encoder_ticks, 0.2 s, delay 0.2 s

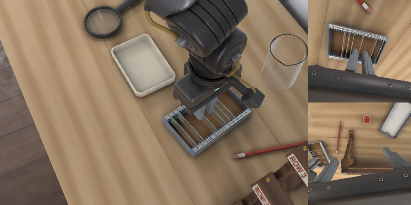R joints 117 29 -112 86 -84 24 145, 575 -271 997, 0 0 -100, -1 -100 0, 110. L joints 103 -8 -114 79 -67 17 -96, 526 -29 850, 0 0 -100, -100 6 0, 12. Torso joints 653. Camera 208 -283 1587, 31 38 -87, 76 -65 -2
3383,2375,776,3031,1096,2322,3695,110,3221,1961,749,2945,1291,2246,957,12,653

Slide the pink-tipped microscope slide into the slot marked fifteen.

3383,2375,775,3031,1096,2322,3695,110,3282,1969,781,2953,1256,2299,954,40,653
